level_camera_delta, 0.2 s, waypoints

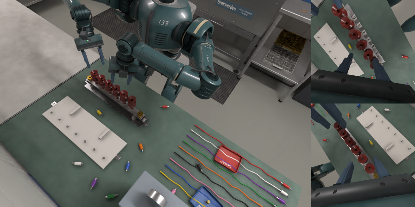R -220 622 635, 23 86 -45, -89 0 -45, 55. L -97 622 540, -19 98 4, 98 18 8, 56. Base. Camera 834, 7 82 57, 100 -9 0

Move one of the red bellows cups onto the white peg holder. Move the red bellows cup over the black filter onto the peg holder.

R523507481500500500494 L518508486512459509493 B500500500
